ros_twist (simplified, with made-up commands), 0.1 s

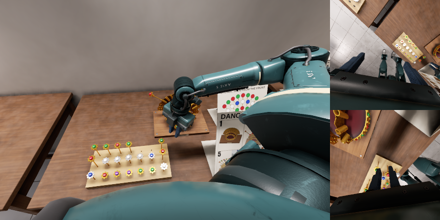R 340 -270 173, 1 11 -99, -98 -19 -3, 21. L 450 201 484, 0 0 -100, 0 -100 0, 110. Base. Head -36 46. Camera 95 -47 639, 57 -41 -72, -58 -81 0

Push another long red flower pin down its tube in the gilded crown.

right_twist: {linear: {x: -0.048, y: 0.180, z: -0.060}, angular: {x: -0.23, y: 0.04, z: 0.25}}
right_gripper: {position: 0.021}
left_twist: {linear: {x: 0.000, y: 0.000, z: 0.000}, angular: {x: 0.00, y: 0.00, z: 0.00}}
left_gripper: {position: 0.110}
cmd_vel: {linear: {x: 0.000, y: 0.000}, angular: {z: 0.00}}
head: {pan: 0.00, tilt: 0.00}
